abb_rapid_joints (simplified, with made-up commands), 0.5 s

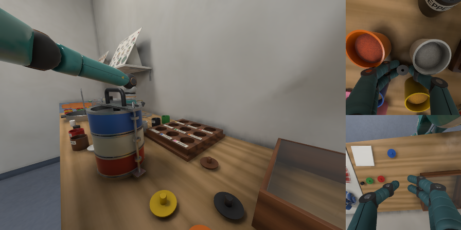R joints 91 97 -51 128 121 -103 -29, 290 -301 283, 0 -1 -100, 5 100 -1, 17, tips 0 -17 145, 12 17 147, -12 16 147. L joints 52 84 -58 60 -82 77 -99, 422 631 18, -1 0 -100, 6 -100 0, 18, tips 0 19 146, 12 -16 147, -12 -17 147. Torso joints 485. Base. Head 46 14. Camera 173 67 231, 68 70 -25, 72 -70 0
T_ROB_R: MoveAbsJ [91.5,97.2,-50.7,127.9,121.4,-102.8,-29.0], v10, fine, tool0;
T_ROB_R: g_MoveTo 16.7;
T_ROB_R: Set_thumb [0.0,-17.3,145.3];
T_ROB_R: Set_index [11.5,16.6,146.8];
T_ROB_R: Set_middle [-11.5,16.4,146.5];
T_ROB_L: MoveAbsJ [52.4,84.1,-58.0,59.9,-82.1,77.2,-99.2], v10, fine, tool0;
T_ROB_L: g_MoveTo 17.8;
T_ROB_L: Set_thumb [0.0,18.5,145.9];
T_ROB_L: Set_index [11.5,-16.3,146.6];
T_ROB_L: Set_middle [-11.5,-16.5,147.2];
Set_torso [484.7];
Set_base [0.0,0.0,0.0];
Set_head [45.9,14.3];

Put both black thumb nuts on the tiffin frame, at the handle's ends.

T_ROB_R: MoveAbsJ [91.5,97.3,-50.6,128.0,121.5,-102.8,-29.0], v10, fine, tool0;
T_ROB_R: g_MoveTo 17.0;
T_ROB_R: Set_thumb [0.0,-17.4,145.1];
T_ROB_R: Set_index [11.5,17.2,146.7];
T_ROB_R: Set_middle [-11.5,16.7,146.6];
T_ROB_L: MoveAbsJ [55.0,86.3,-58.6,61.4,-81.3,79.6,-98.5], v60, fine, tool0;
T_ROB_L: g_MoveTo 2.8;
T_ROB_L: Set_thumb [0.0,12.3,143.8];
T_ROB_L: Set_index [11.5,-13.5,145.7];
T_ROB_L: Set_middle [-11.5,-11.0,145.3];
Set_head [45.8,14.3];
